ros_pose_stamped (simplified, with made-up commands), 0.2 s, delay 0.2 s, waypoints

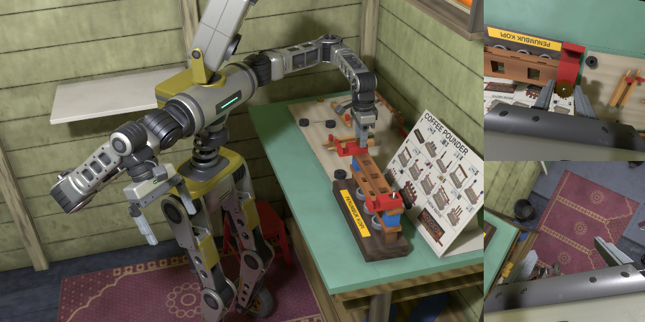R 336 -471 422, 42 0 -91, 0 -100 0, 110. L 387 320 228, 0 0 -100, -71 71 0, 39. Base. Camera 1027 -1013 1162, -54 62 -57, 78 62 -7
right_pose: {position: {x: 0.3359, y: -0.4706, z: 0.4215}, orientation: {x: 0.977, y: -0.001, z: 0.215, w: 0.002}}
right_gripper: {position: 0.1100}
left_pose: {position: {x: 0.3872, y: 0.3204, z: 0.2282}, orientation: {x: -0.382, y: 0.924, z: -0.002, w: 0.001}}
left_gripper: {position: 0.0387}
base: {forward: 0.0000, left: 0.0000, turn_left: 0.000}

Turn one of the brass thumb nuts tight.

right_pose: {position: {x: 0.3362, y: -0.4704, z: 0.4215}, orientation: {x: 0.978, y: -0.001, z: 0.209, w: 0.003}}
left_pose: {position: {x: 0.3871, y: 0.3206, z: 0.2290}, orientation: {x: -0.594, y: 0.805, z: -0.002, w: 0.001}}
